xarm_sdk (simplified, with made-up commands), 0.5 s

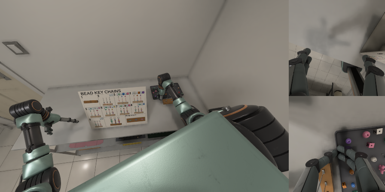R 497 -368 822, 0 1 -100, 94 -34 0, 0, tips 0 -7 145, 12 9 147, -12 10 147. L 522 340 921, 0 0 -100, 0 -100 0, 126, tips 0 75 145, 12 -74 147, -12 -74 147. Base. Camera 119 -32 1531, 52 -26 -81, -44 -90 0
right.set_servo_cartesian([497.1, -368.0, 822.3, -179.7, -0.3, 70.0])
right.set_gripper_position(0)
right.move_thumb(0.0, -7.4, 145.4)
right.move_index(11.5, 8.8, 147.3)
right.move_middle(-11.5, 9.9, 146.7)
left.set_servo_cartesian([522.2, 339.8, 921.0, -179.9, 0.1, 0.0])
left.set_gripper_position(850)
left.move_thumb(0.0, 75.1, 145.4)
left.move_index(11.5, -74.1, 146.5)
left.move_middle(-11.5, -74.1, 146.5)
base.move(0.0, 0.0, 0.0)

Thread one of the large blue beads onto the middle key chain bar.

right.set_servo_cartesian([496.8, -367.7, 821.9, -179.7, -0.4, 70.0])
right.set_gripper_position(91)
right.move_thumb(0.0, -15.5, 145.1)
right.move_index(11.5, 13.9, 147.1)
right.move_middle(-11.5, 15.6, 146.5)
left.set_servo_cartesian([522.3, 340.0, 920.8, -179.9, 0.2, 0.0])
base.move(0.0, 0.1, 0.0)
